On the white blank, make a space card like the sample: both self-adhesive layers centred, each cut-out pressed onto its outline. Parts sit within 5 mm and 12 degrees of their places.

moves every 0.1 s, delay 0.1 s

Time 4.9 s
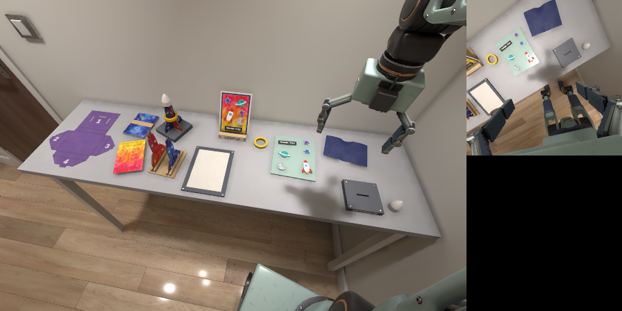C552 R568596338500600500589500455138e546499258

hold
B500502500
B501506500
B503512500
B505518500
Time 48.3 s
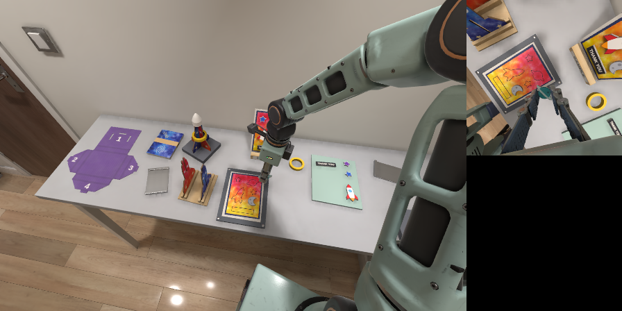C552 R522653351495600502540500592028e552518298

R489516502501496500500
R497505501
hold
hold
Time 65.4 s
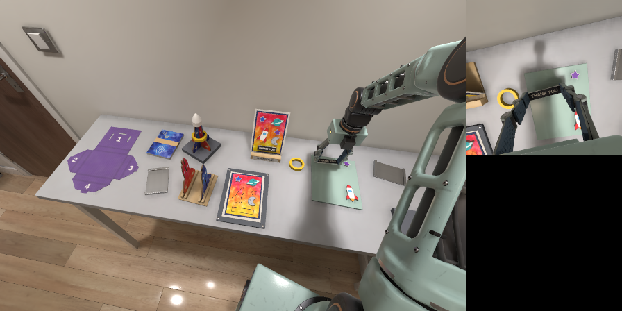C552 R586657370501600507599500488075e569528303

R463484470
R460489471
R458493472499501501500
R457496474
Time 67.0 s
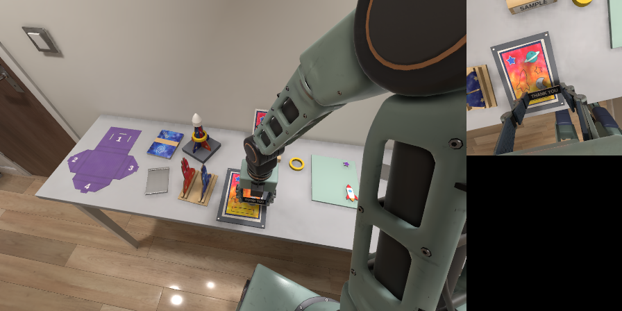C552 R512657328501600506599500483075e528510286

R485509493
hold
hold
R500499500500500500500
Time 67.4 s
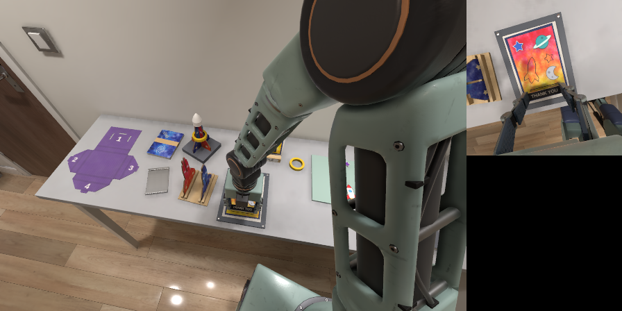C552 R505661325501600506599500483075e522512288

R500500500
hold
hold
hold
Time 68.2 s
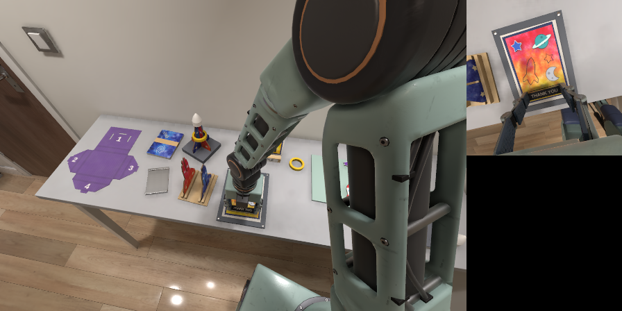C552 R505664325501600506599500483075e521513290

R500503500500500500507
hold
hold
R500499500
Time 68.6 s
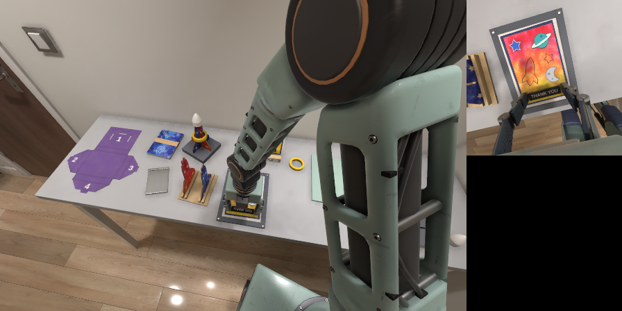C552 R505665326501600506599500483082e520514291

R500494500
R500490499
R500492499
hold
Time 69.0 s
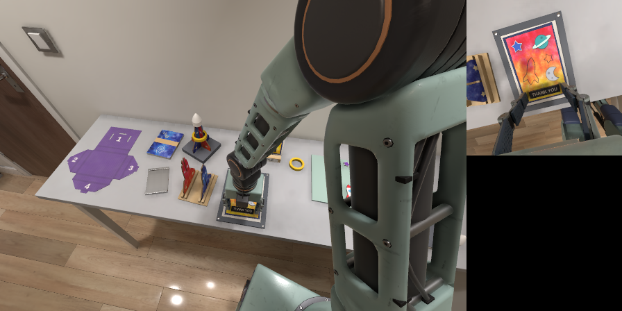C552 R505662326501600506599500483082e521513289

hold
R500501500500500500460
R500500500500500500460
R500500500500500500460
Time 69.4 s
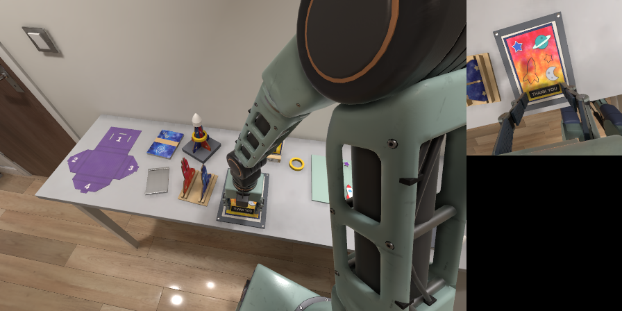C552 R505662326501600506599500483077e521512289

R500500500500500500468
hold
hold
hold
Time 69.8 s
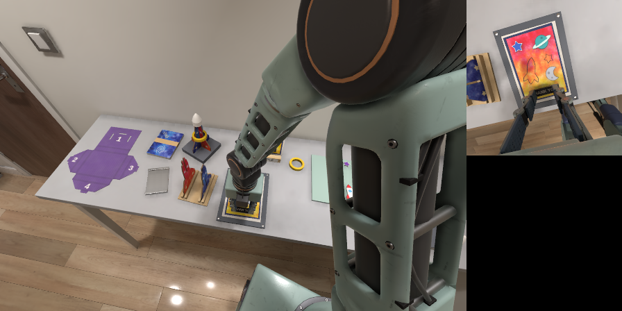C552 R505662325501600506599500483040e521512289

R500503500
R500506500
R500505500
hold
hold
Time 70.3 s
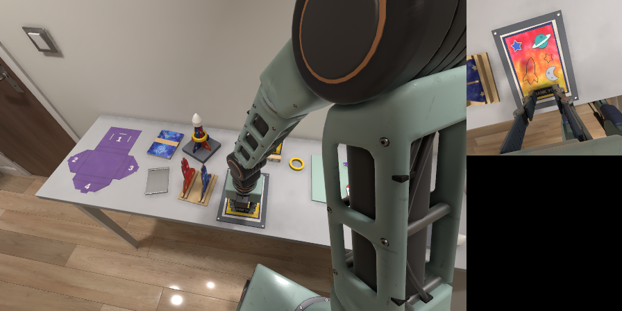C552 R505663326501600506599500483040e521513290

R500496500
R501488501
R508479504500501500500
R517475508500503500500
R529477514500505500500
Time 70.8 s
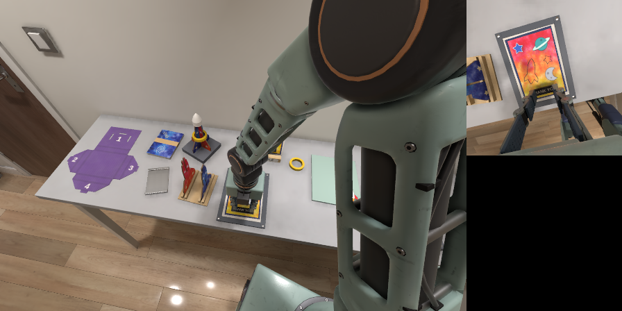C552 R506658326501600506598500482040e524510286

R540480519500506500500
R546485522500507500500
R548490523500508500500
R548495522500508500500
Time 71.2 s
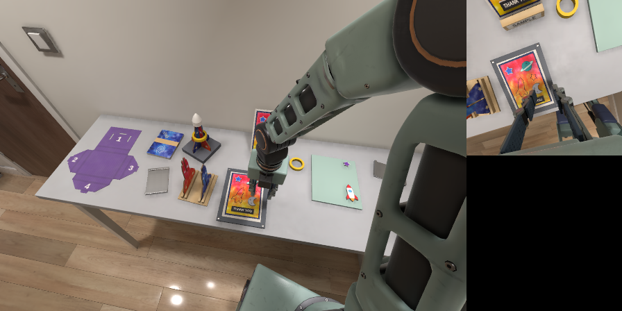C552 R522649334501600506597500474040e534507282

R548498522500508499500
R548500522500508499500
R548501522500508499497
R549500522501508499500
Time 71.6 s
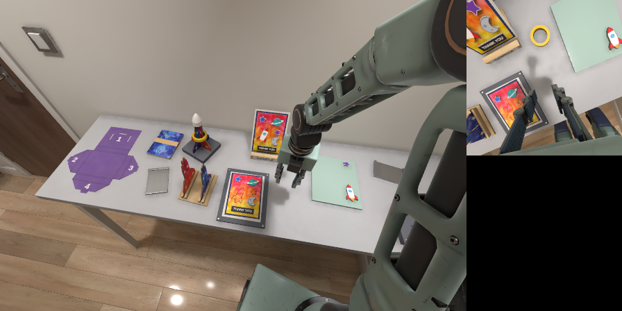C552 R543648343502600505593500462040e543509286

R549498521501508500500
R548497521500508500500
R548497521500508499500
R548501522500508499500
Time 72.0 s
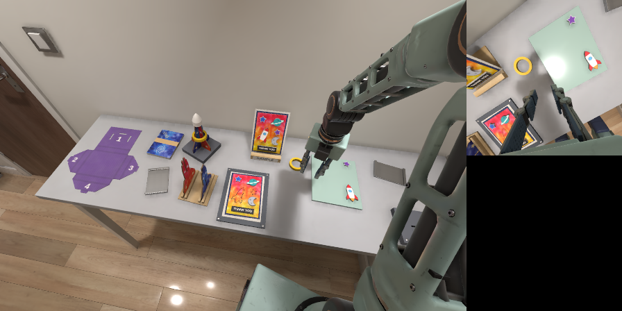C552 R565647353502600505587500451037e552513291

R548505522501508499500
R547510523501508500500
R546514523501508500500
R544517522500507499500
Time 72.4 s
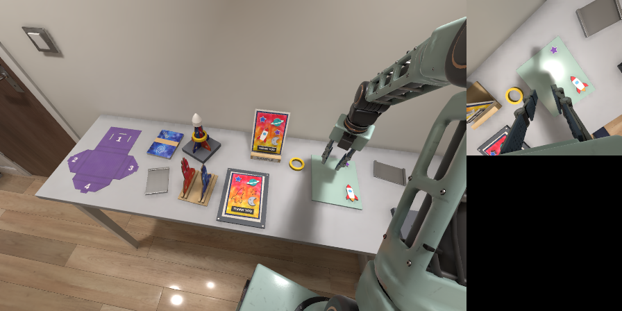C552 R586649362503600505581500441037e561520298

R543519521500506499500
R537519518501505499500
R528516514501504499500
R515509508501503499500
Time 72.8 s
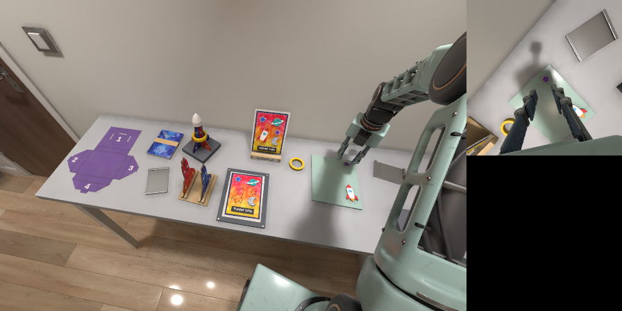C552 R604657371504600504575500434037e570533306

R504502503
R500499500
hold
R500502500
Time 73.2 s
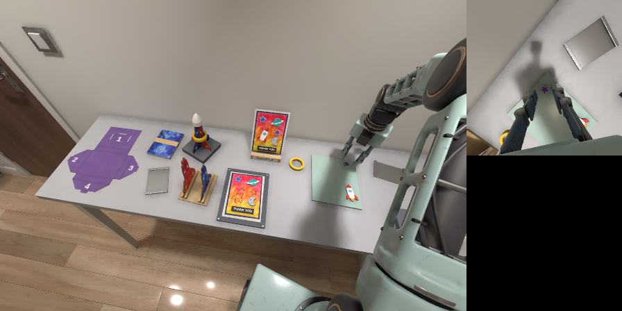C552 R608659373504600504573500432037e573536308

R499507500
R499513500
R500513501
R500510501
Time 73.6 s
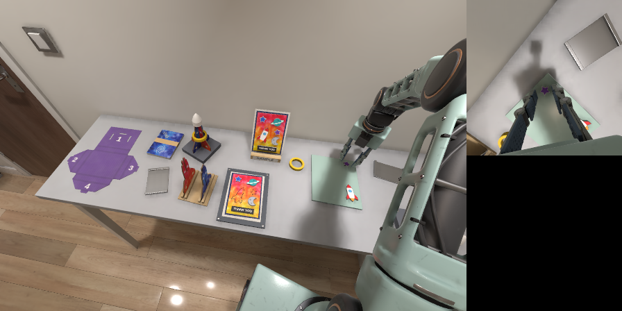C552 R608662373505600504573500432037e573538309

R500506500
hold
hold
R500500500500500501463
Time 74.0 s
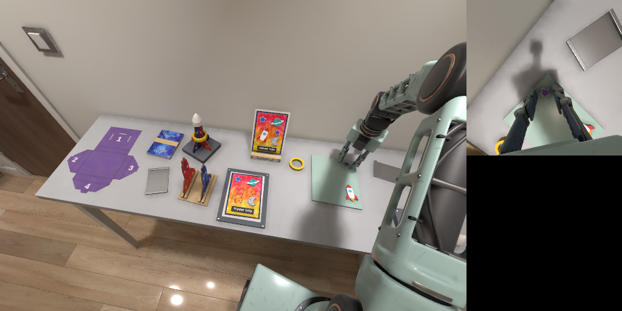C552 R608665373505600504573500432037e573539310

hold
hold
hold
hold
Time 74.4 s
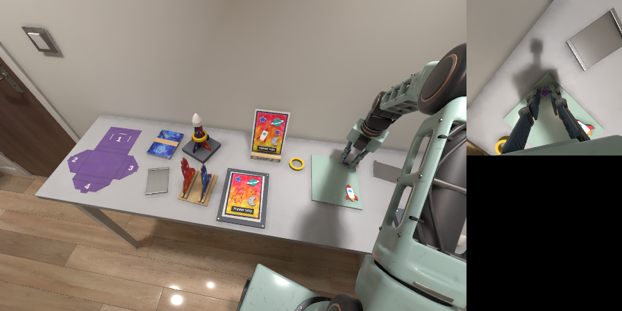C552 R608665373504600504573500432024e574540310

hold
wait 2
R500493500
R499486499
R493479497500498500500
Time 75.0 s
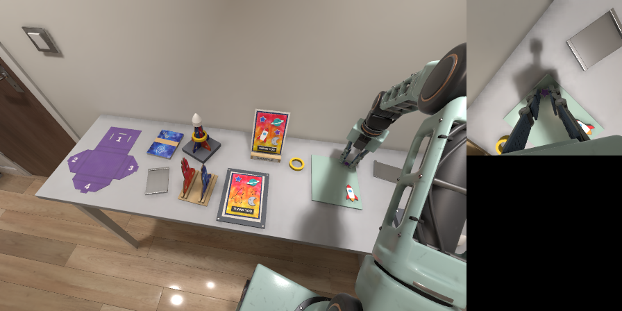C552 R608664373504600504573500432023e574539310

R484476493500497500500
R471476489500495500500
R460480484499494500500
R453487481499493500500
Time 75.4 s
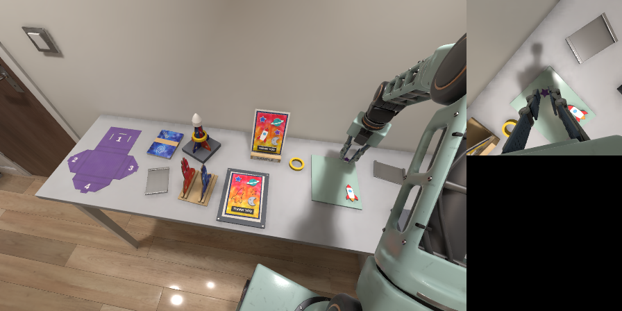C552 R601654370504600505576501435023e569530305

R452494480499493500500
R451498479500492500500
R452499480500492500500e484484486
R451500480499492501500e484487488
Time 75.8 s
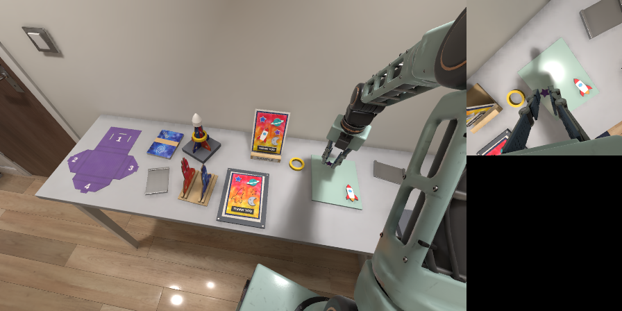C552 R580650362504600506583500444023e558519298

R452499482499492501500
R450498483499491501500
R450497484500491500500
R449498485500492500500
